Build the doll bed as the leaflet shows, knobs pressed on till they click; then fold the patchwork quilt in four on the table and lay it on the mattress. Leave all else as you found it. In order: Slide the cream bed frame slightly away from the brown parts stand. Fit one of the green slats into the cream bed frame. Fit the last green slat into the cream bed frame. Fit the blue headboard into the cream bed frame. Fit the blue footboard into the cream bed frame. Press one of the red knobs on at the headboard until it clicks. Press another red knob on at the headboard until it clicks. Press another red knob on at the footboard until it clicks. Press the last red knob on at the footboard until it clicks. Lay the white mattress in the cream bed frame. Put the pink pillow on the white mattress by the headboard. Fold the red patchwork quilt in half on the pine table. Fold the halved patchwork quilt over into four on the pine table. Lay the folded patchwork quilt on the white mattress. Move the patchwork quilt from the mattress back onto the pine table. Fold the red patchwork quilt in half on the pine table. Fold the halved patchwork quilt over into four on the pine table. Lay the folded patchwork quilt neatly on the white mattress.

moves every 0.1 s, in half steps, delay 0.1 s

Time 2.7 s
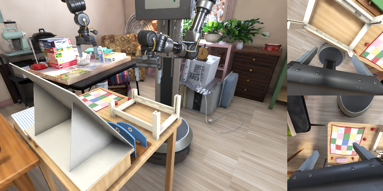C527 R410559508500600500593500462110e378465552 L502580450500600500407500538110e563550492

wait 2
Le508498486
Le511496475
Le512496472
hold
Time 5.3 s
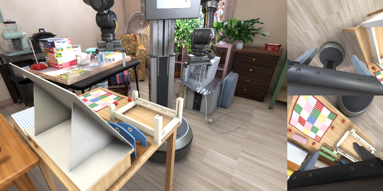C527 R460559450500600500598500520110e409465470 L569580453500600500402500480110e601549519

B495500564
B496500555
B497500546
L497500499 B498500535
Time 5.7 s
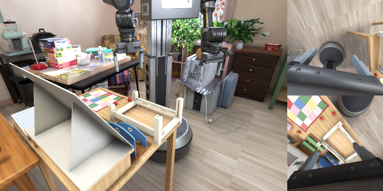C527 R480559439500600500593500536110e428465449 L587580461500600500407500464110e608549533

R497500499 B498500524
B499500513
R495500503 L497498499 B503500504
R497500502 B513500501
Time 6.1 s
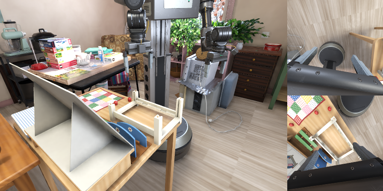C527 R492559435500600500589500545110e437465441 L596580467500600500411500455110e610549539

L499500498 B525500502
B538500503
B549500503
B558500505
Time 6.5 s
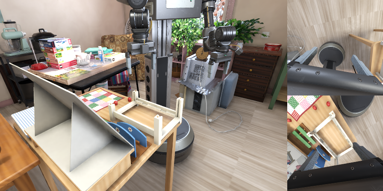C527 R496559428500600500589500546110e442465432 L601580460500600500411500455110e614549531

B563500507
B567500508
B567500508
B566500508
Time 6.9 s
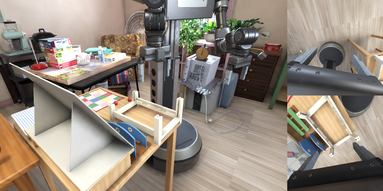C527 R508559407500600500588500547110e456465408 L612580441500600500412500453110e626549510

B561500508
B554500507
B545500506
B533500504
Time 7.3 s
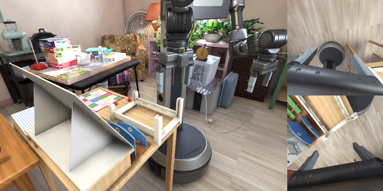C527 R524560382500600500587500549110e471465384 L627581419500600500413500451110e638549489

B520500503
hold
R497496506
hold
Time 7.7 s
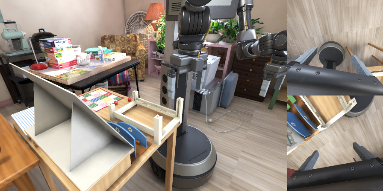C527 R532560371500600500587500550110e477465375 L634581409500600500413500450110e643549481

hold
hold
hold
hold
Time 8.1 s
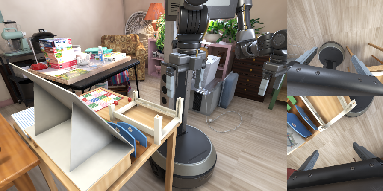C527 R531559372500600500587500550110e476465375 L634580409500600500413500450110e643549482

hold
hold
B500500496
B500500488
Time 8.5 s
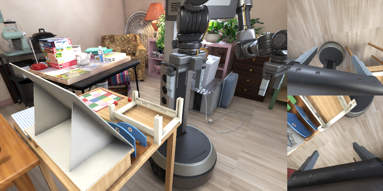C527 R531559372500600500587500550110e476465375 L634580410500600500413500450110e643549482

B500500476
B500500465
R495500503 L496498500 B500500454
B500500445
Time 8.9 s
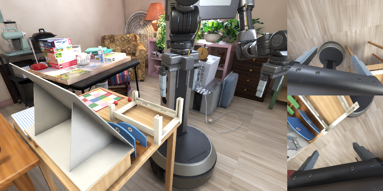C527 R526559374500600500589500546110e469465381 L630580407500600500411500454110e642549478

B500500436
L500500500 B500500428
R498500501 B500500424
L498500501 B500500419
